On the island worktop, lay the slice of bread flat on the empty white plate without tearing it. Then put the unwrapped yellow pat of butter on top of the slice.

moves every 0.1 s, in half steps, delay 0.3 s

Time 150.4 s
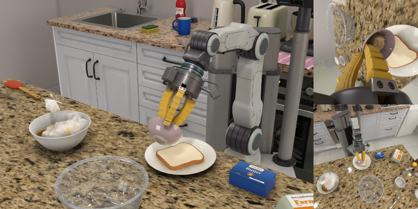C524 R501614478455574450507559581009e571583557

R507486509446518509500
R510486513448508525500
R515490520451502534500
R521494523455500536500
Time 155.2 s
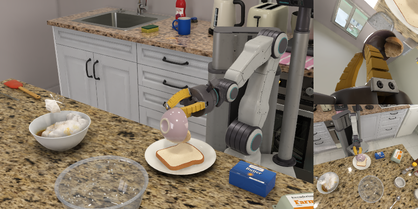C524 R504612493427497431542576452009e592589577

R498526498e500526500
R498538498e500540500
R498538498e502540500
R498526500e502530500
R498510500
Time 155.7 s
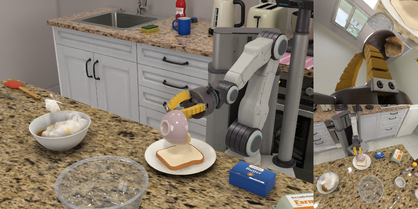C524 R504616493427497431542577452009e592593577

hold
hold
hold
hold
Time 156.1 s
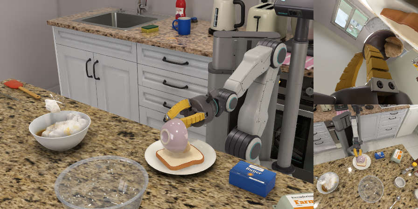C524 R504620493427497431542577451009e592597577

R501500496505500505500
R503498494511498511500
R507494493516498518500
R509494491521498523500
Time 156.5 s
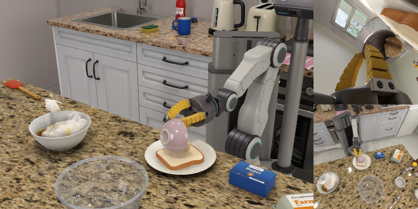C524 R504620493427497431542577452009e592597577

R510496487525496525500
R510498485527496526500
R512500485527496526500
R512500485525496525500
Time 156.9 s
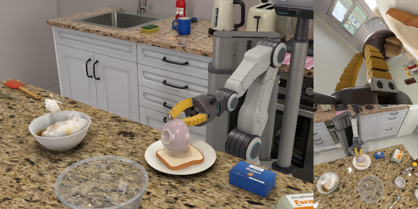C524 R506619492429496429528590466009e592597578

R512502485525496525500
R512504485525496525500
R510506485521496521500
R506508483516496516500
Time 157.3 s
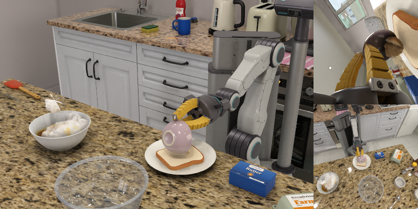C524 R508619489432496427510598485009e591597579

R496506481507496509500
R488504482499498506500
R484500482497500504500
R486500484496500503500
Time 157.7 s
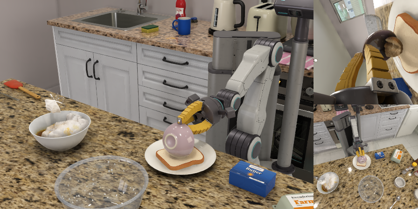C524 R510620486435497424498600497009e589596578

R487498488496500503500
R491500491496500503500
hold
hold
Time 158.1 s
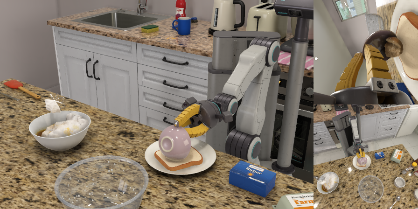C524 R507620483435493424496600495009e586595574

hold
R502494502498500502500
R503488506496500501500
R506480513492500497500
R506476517487500494500
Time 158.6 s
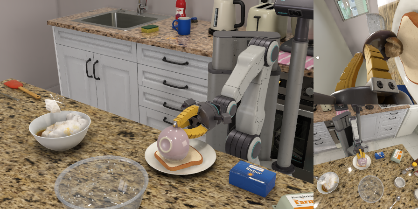C524 R507620483435491425494600493009e585594573

R504476519479500487500
R500480518474500480500
R498486516475500477500
R496494514475498477500
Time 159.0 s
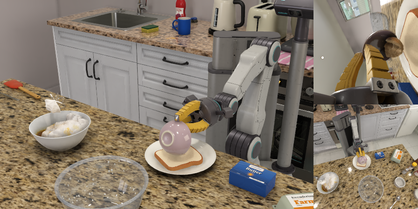C524 R508616486434487426497599485009e588596576

R495500509475498475500
R491504507477498473500
R489504507477498473500
R489504507477500473500
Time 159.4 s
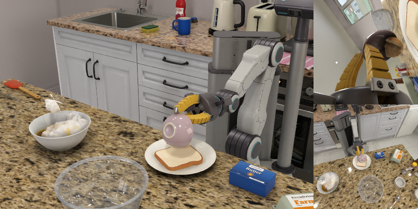C524 R508613489433485428514593467009e591597578

R489506505477498473500
R490506503477498473500
R490508503477500473500
R489508505477500473500
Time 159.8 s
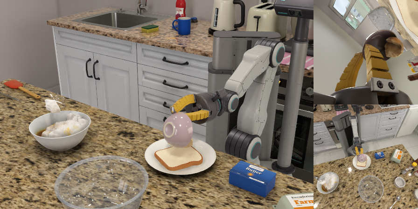C524 R506614491431487429533581452009e591597578

R492510503479500473500
R492512501479500473500
R492510501477500473500
R492510501477500473500
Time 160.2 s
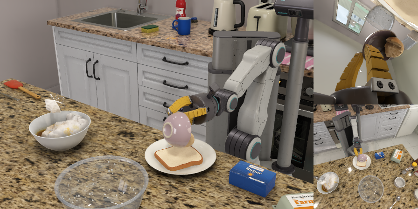C524 R505616492429489430549564440009e591597577

R492510499477500473500
R492510497477500475500
R492510497483500480500
R494508499488500484500
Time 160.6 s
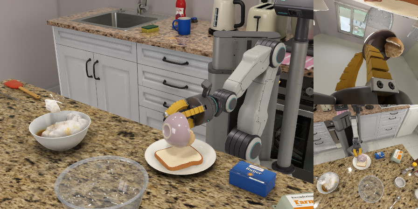C524 R503618492428492431560542432009e591596576

R496504499493500491500
R498500498
hold
hold
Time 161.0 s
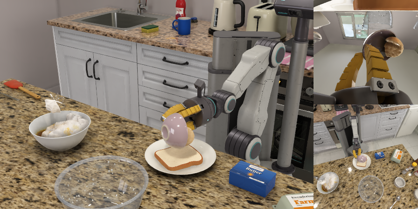C524 R502620492427494432565526429009e590596575

R500496498505500509500
R504492499512500518500
R506488497521500527500
R509484495528500534500
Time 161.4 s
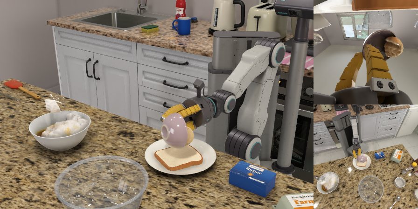C524 R502619492427494432565527429009e590596575

R509482493531502538500
R509484493531502540500
R511486493531502540500
R511488491533502541500
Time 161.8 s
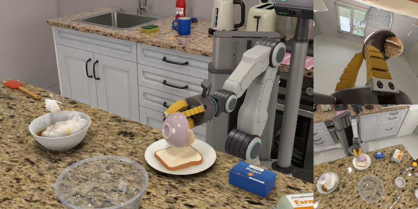C524 R504616492429490431555554436009e591597576

R511488491533502541500
R509488491531504540500
R511490491531504540500
R511492489531504540500
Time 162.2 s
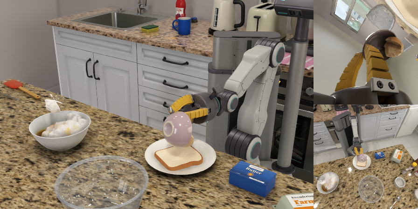C524 R506614491431486429535579450009e591597577

R512492487531504540500
R510494485531504540500
R510494485531504540500
R510494485531504538500
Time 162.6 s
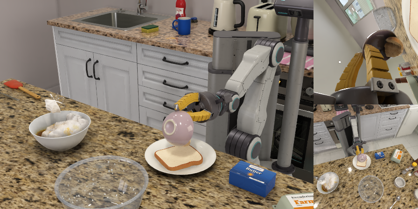C524 R509611489433482428507595470009e591597578

R510496489524504531500
R507498491515502522500
R503500494509500511500
hold
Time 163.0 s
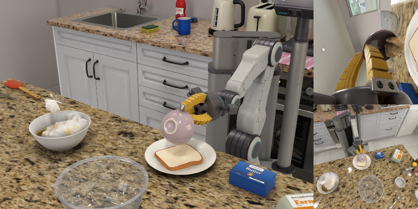C524 R511610487437480425476597494009e589597579

R498500498500500500500
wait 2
R498510500e500512500
R498528500e500528500
R498542498e500540500
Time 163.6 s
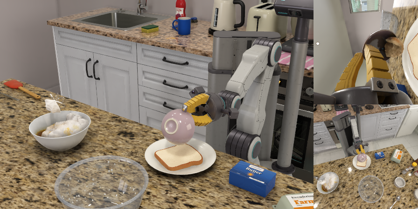C524 R512610486438479425471596498009e589597578

R498546498e498544498
R498544498e500544500
R498534498e502540502
R498516498
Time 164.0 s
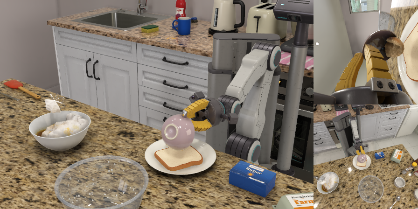C524 R512617486437479425471596498009e589604578

hold
hold
hold
hold
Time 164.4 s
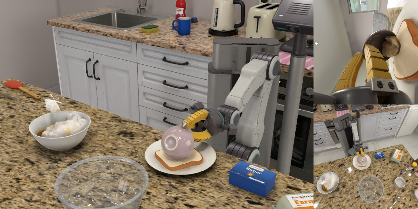C524 R512622486438479425471596497009e589609578

R496502497
R495500493
R493500491
R490500487502500500500
R488498486
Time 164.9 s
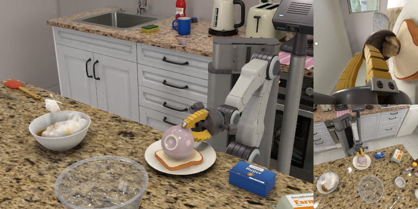C524 R512622486437479425471596497009e589609578

R488498486502500498500
R488498486
R490500487502500498500
R491500489
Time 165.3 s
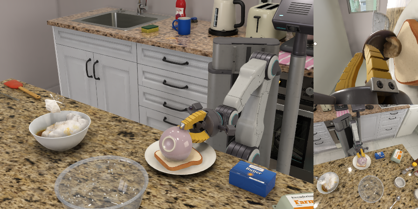C524 R510622484437480425471596498009e587608576

R493500493
hold
R498500498
hold
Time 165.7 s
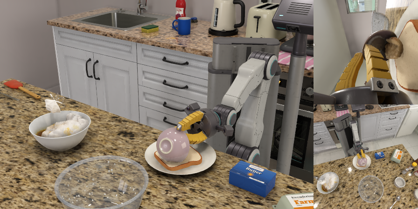C524 R508622481437482424473596500009e585607574

hold
R500496498
R500492500498500500500
R502486502496500499500
R504482503496500499500
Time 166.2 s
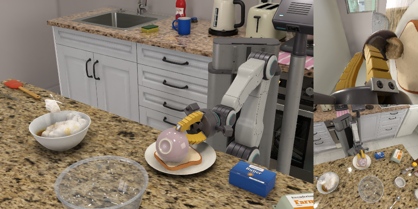C524 R508622481437482424473596500009e585607574

R506482503494498501500
R505484505494498501500
R505488505496500501500
R504490503496500501500
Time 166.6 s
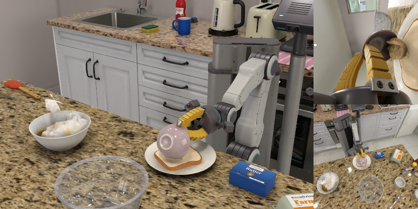C524 R509618482437480425473596497009e586608575

hold
hold
hold
hold
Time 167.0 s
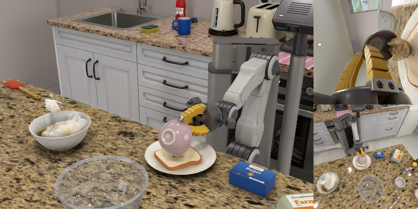C524 R510616483438477425472596493009e587608577

R499498496504500499500
R497498494509500495500
R495496491511500489500
R495494489516498486500
R497492490518498484500
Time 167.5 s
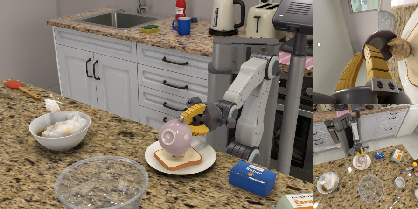C524 R510616483438479424473596495009e587608577

R497494492516498484500
R499496496516500484500
R499498496518500484500
R502498498516500482500
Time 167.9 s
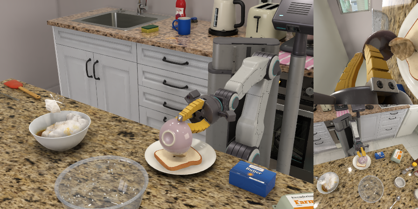C524 R509614481437495422484598507009e589609579

R506500501516498482500
R510502503516498482500
R511506506516500484500
R509508507512500485500
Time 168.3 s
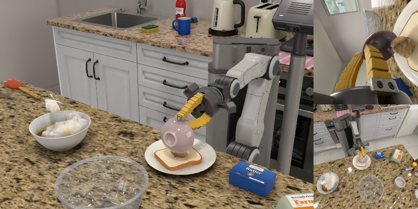C524 R510614481438513423496598519009e589609579

R507506507507500491500
R504504503505500495500
hold
hold
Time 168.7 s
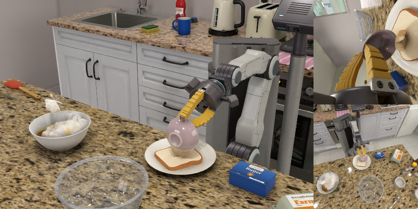C524 R512615483441528425508595530009e589609580

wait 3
R496502497
hold
hold
R498500498
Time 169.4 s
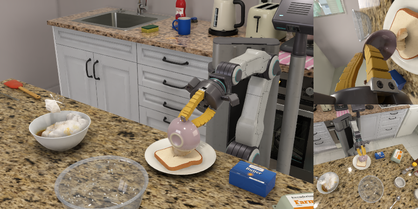C524 R512615483441529425508595530009e589609579

hold
R498500498502500498500
R498502500504500497500
R496504499509500495500
R496506499513500494500
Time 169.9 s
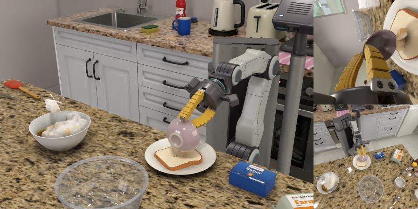C524 R512615482441530425509595531009e588609579

R494506497515500490500
R494506497518500488500
R494508497518500488500
R495508495517500490500
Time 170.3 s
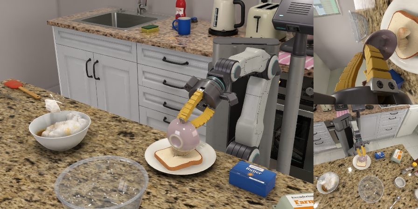C524 R512616483442538428513592538009e587608578

R493506493515498490500
R493506491515498490500
R491506489518498488500
R492506487518498488500
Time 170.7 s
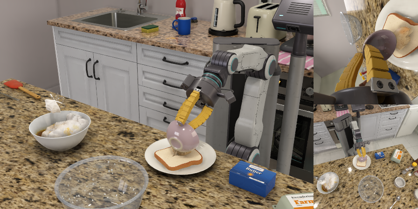C524 R511618482446552433520585549009e583606573

R491506489513498490500
R493504491509500493500
R495502493504500497500
hold
